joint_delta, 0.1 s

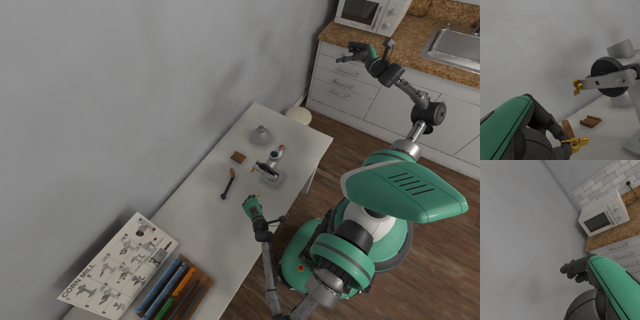R joints 39 99 20 121 59 -90 131, 404 -443 625, 96 6 -27, 6 -100 -2, 96, tips 15 -12 123, 21 106 124, 4 106 125, -13 107 122, -28 104 102. L joints 2 66 -22 132 13 -18 61, 453 128 154, 44 -49 -75, -76 25 -61, 0, tips 16 -38 124, 18 -52 125, 6 -45 63, -10 -43 56, -22 -41 51. Torso joints 300. Base. Camera 157 447 1257, 38 -35 -86, -78 -62 -9

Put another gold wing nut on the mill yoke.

R500500500500500500500500 L572572434468536623463501t502490497i501509497m500500500r500500500l501501501 B500500500
